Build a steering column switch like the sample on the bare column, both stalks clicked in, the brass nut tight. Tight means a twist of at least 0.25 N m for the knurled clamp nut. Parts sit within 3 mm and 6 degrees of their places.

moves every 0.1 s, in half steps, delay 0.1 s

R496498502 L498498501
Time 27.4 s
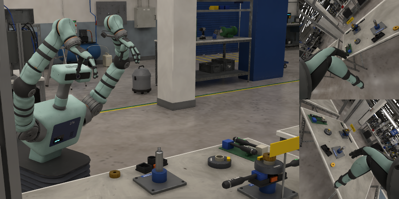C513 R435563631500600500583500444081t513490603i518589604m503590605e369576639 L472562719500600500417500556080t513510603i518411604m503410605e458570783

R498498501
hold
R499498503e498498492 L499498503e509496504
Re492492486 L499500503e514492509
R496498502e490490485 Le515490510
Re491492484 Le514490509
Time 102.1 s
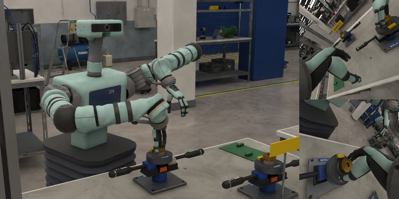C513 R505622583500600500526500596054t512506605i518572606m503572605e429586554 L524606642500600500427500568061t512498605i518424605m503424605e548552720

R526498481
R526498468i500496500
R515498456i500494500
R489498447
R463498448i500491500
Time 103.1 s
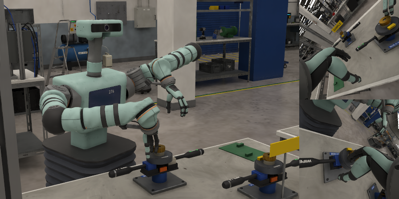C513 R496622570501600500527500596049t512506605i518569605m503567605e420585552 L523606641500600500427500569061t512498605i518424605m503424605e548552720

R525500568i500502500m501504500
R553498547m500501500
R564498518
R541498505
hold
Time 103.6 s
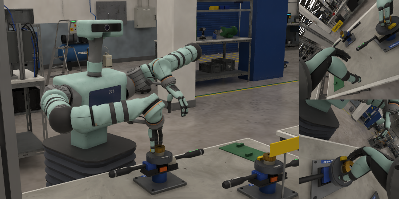C513 R503622584499600500526500596053t512506605i517572605m504573605e428586554 L524606642500600500427500568061t512498605i518424605m503424605e548552720

R497496499
hold
hold
hold
R499498503
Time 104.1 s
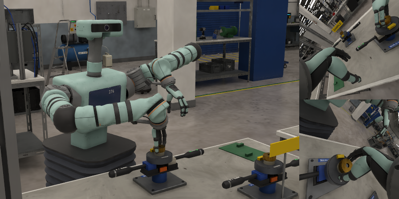C513 R505622584500600500526500596053t512506605i517572605m503572605e430586554 L524606642500600500427500568061t512498605i518424605m503424605e548552720

Rt500504500i500494500m500495500
hold
Rt500504500i500495500m500495500
Rt500504500i500495500m500495500
Rt500504500i500495500m500495500
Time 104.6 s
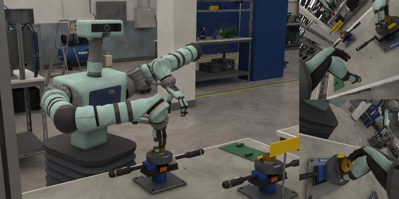C513 R505622584500600500526500596045t513510605i517567605m503568605e430586554 L524606642500600500427500568061t512498605i518424605m503424605e548552720

Rt500504500i500495500m500495500
Rt500504500i500501500m500495500
Rt500499500m500495500
Rt501514498i500491499m500496499
Rt502528492i500481496m500491497
Rt502529491i500481495
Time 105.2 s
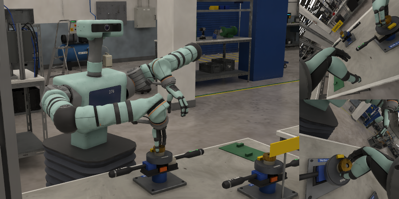C513 R505622584500600500526500596036t513514605i518563605m503562606e430586554 L524606642500600500427500568061t512498605i518424605m503424605e548552720

Rt502530491i499480495m500488497
Ri499480494m501488496
Rt502530490i499479494
Rt502532490m501488496
Rt502534488i498478493m500487495
Rt503537486i498475492m500486495
Rt503539484i499474491m500485495
R500498500500512500500
R500496500500534500500
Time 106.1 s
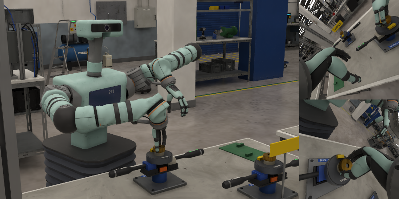C513 R505622584500600500528500596033t513515605i520561605m503561605e430586554 L524606642500600500427500568061t512498605i518424605m503424605e548552720

R498496501500562500500
R497496499500586500500
R498496501500584500500t506539484e449468489
R498496501500560500500
R498496501500542500500t508539483i495474490m502485494
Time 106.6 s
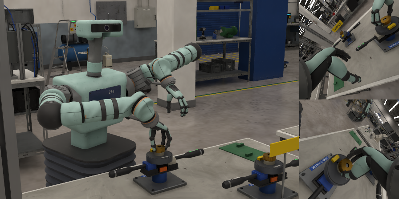C513 R505622584500600500579500561032t510516604i522561605m502561605e418582551 L524606642500600500427500568061t512498605i518424605m503424605e548552720

R498496501499536498500t509536486i495476491m502486495
R498496501499536498500t508533488i494478492m501487495
R498496501500536500500t508529491i494481494m500489496
R498496501500536500500t508533489i496478493m501488496
R498496501500538500500t508536486i498475492m501486495
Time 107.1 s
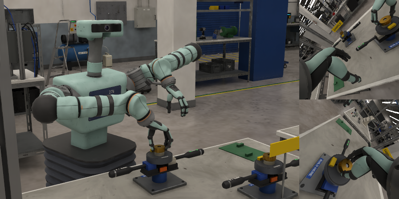C513 R505622584500600500596500529033t511515604i519562605m503561605e414576551 L524606642500600500427500568061t512498605i518424605m503424605e548552720

R498496501500538500500t509540483i498473490m501485494
R498496501500536500500t507537485i497475491m501486495
R499496503500536500500t507538485i496474491
R499496503500536500500t508539484i496473490m501486495
R498496501500536500500t508539483
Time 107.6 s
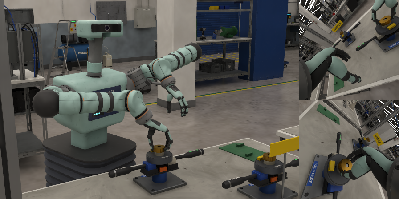C513 R505622584500600500600500495033t512515605i520561605m503561605e415572552 L524606642500600500427500568061t512498605i518424605m503424605e548552720

R498496501500538500500
R498496501500538500500
R498496501500538500500
R498496501500530500500
Rt512539483m501485494
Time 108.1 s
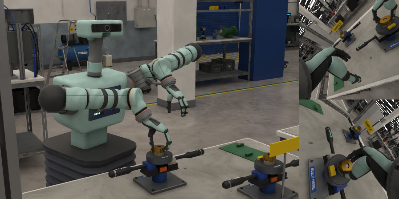C513 R505622584500600500592500461033t508516604i520561605m503561605e420568554 L524606642500600500427500568061t512498605i518424605m503424605e548552720

hold
hold
R497496499500484500500t514534488i497478493m501488496
R497496499500468500500t515528492i496482495m501490497
R497496499500478500500t513524493i497484495m502491497
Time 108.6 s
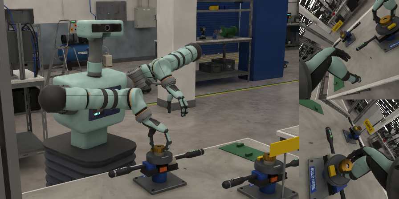C513 R505622584500600500595500469033t511515604i519561605m503561605e419569553 L524606642500600500427500569061t512498605i518424605m503424605e548552720

Rt510521495i497486497m502493498
Rt508518496i498487497
Rt506517496i498488497m501494498
Rt505516497i498489497
Rt505515498i498490498m501495499
R497496504t504514498
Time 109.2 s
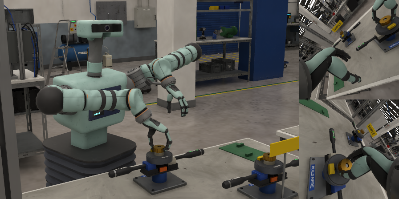C513 R505622584500600500597500475035t515514605i518562605m503561605e418570553 L524606641500600500427500568061t512498605i518424605m503424605e548552720

Ri498491498
R497496504t504513497m501495498
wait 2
Rt503513498
Rt502506499i499495499m501497499
Rt501500500i500500501m500500501
Rt500499500i500501500m500501500
Rt500499500i500501500m500501500
Rt500498500i500502499m500502499
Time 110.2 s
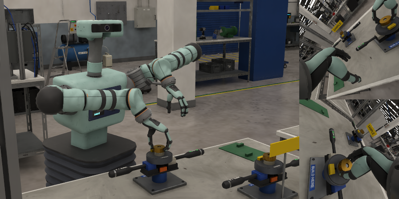C513 R505622584500600500597500474038t514513605i518564606m503563606e418570553 L524606641500600500427500568061t512498605i518424605m503424605e548552720

Rt500497500i500502500m500502500
Rt500494500i500507500m500509500
Rt499495500i499506500m500507500
Rt499497500i499504500
hold
hold
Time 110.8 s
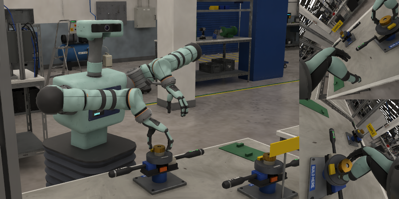C513 R505622584500600500597500474052t513507605i518572606m503572605e418570553 L524606642500600500427500568061t512498605i518424605m503424605e548552720

hold
R496462502
R488428499
R461414496
R433412489
R410424485
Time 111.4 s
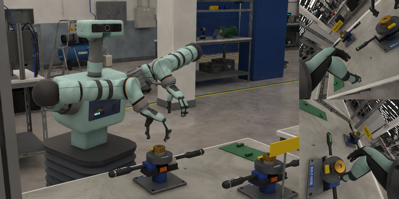C513 R500608583500600500597500474052t513507605i517572606m503572605e408561554 L524606642500600500427500569061t512498605i518424605m503424605e548552720

R397442483
R409462483
R432476487
R463488495
R488494499
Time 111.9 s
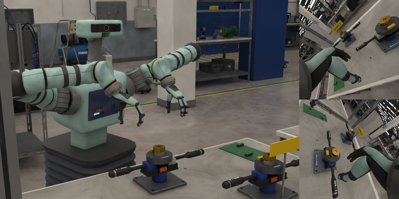C513 R478596578501600500597499474052t513507605i517572606m503572605e387558557 L524606641500600500427500568061t512498605i518424605m503424605e548552720

hold
hold
R499498503
hold
hold
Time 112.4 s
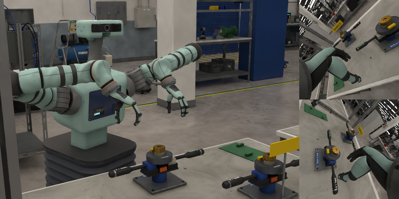C513 R477596578500600500597500474052t513507605i517572606m503572605e385558557 L524606641500600500427500569061t512498605i518424605m503424605e548552720

hold
hold
hold
hold
hold
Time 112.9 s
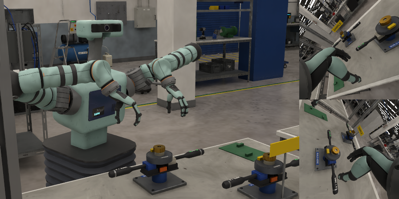C513 R477596578500600500597500474052t513507605i517572606m503572605e385558557 L524606641500600500427500568061t512498605i518424605m503424605e548552720

hold
hold
hold
hold
hold
